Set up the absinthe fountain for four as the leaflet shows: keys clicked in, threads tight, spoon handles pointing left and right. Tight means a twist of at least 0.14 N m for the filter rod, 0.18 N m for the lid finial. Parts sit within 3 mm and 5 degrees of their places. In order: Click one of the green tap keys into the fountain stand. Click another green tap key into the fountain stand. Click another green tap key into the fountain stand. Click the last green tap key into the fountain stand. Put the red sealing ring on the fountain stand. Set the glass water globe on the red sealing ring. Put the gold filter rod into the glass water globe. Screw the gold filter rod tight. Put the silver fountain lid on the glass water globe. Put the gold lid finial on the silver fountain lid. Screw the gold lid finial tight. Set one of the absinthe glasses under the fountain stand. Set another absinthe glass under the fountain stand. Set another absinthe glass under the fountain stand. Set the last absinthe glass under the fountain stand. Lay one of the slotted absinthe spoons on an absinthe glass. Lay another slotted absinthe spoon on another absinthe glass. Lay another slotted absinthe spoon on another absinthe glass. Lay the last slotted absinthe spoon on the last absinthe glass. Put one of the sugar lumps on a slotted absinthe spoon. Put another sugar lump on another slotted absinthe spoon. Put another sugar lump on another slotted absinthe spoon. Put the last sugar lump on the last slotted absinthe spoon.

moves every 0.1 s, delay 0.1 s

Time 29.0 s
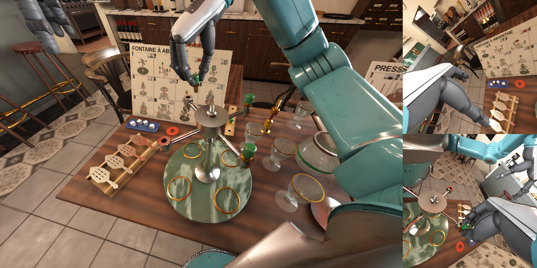C548 R496537325501600499411501454009t515533624i524557626m506556625e566536328 L444514313500600500546500411096t515512623i521394624m504394625e410508254

R492499493501495501500
hold
R500500500
hold
hold
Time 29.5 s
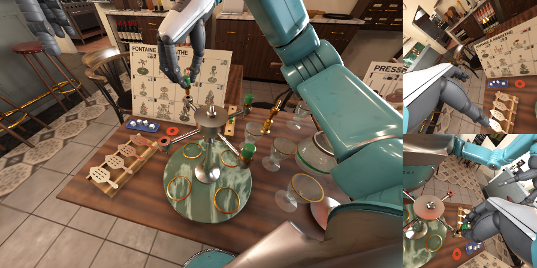C548 R491536321500600501415501447009t515533624i524557626m506556625e562535328 L444515314500600500546500411096t515512623i521394624m504394625e409509254

R500502500
R499503501
R499504501
R500505500
R501506500
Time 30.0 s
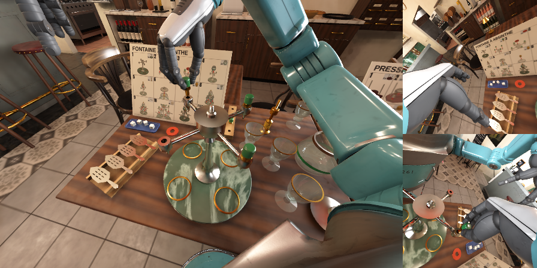C548 R491537322500600501415501447009t515533624i524557626m506556625e562535329 L444515314500600500546500411096t515512623i521394624m504394625e409509254

R500506500
R500506500
R500506500
R500505500
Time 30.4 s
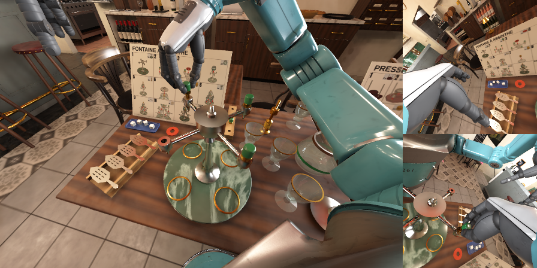C548 R491539322500600501415501447009t515533624i524557626m506556625e563537329 L444515314500600500546500411096t515512623i521394624m504394625e409509254

R500505500
R500506500
R500506500
R500506500
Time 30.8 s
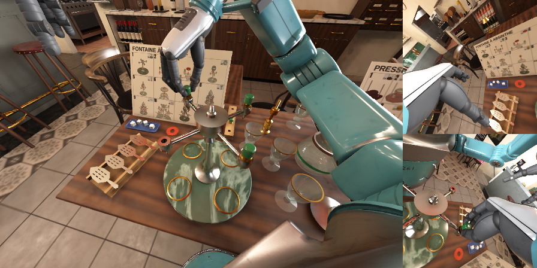C548 R491542322500600501415501447009t515532624i524557626m506556625e563539329 L444515314500600500546500411096t515512623i521394624m504394625e409509254

hold
hold
R499500500
Rt503513497m500497499
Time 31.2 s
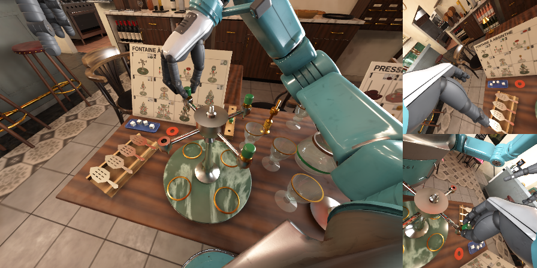C548 R491543322500600501415500447009t514532624i524556626m506556625e564539329 L444515314500600500546500411096t515512623i521394624m504394625e409509254

hold
R500500499
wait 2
R499501499500501500500t501508498i499496499m500498499
Rt500501500i500499500m500499500
R499500499500501500500t500499500i500501500m500501500
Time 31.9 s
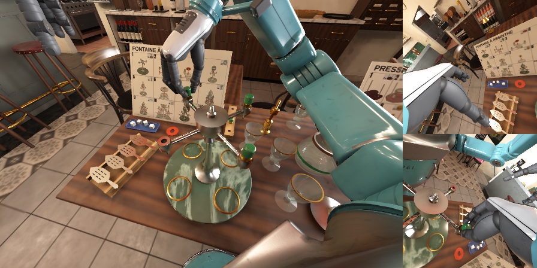C548 R491543322500600501415501447010t515531625i524556626m506556625e564539328 L444515314500600500546500411096t515512623i521394624m504394625e409509254

Rt500499500i500502500m500502500
R500501499t500499500i500503500m500503500
R500499500t501502500i500500499m500501500
R500489500500499500500t501497499i500505500m500505500
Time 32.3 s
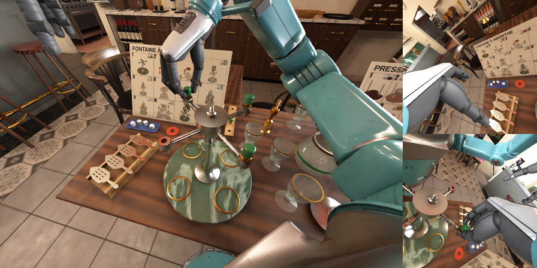C548 R491543322500600501415501448015t514528625i524558626m506557625e564539328 L444515314500600500546500411096t515512623i521394624m504394625e409509254

R503480501t501492499i500511500m500511500
R515481510499498500500t501491498
R529489520499497500500t500497500e519492497
R536505526499498500500t500501500e529498496
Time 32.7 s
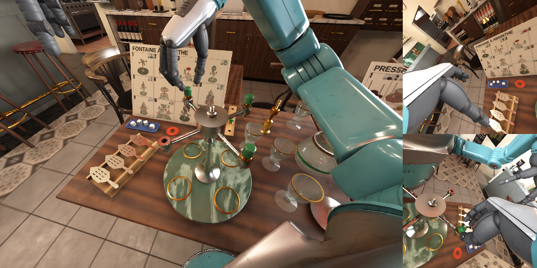C548 R494536323500600500415500447030t515522624i524567626m506567625e563536329 L444515314500600500546500411096t515512623i521394624m504394625e410509254

R534520527499499500500t500503501e531508495
R528533527t500502500
R522540525
R518543523500498499500
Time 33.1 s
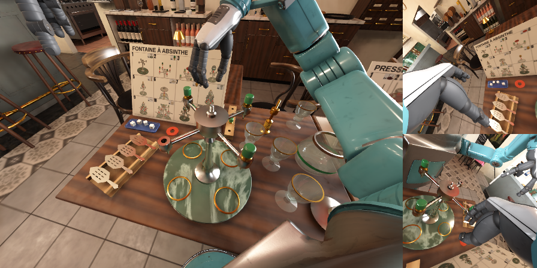C548 R507543334500600499417499445031t515524625i524569626m506569625e575538326 L444515314500600500546500411096t515512623i521394624m504394625e409508254

R517544522500497499500
R519543522501495500500
R522542521501494500500
R524540521501492500500
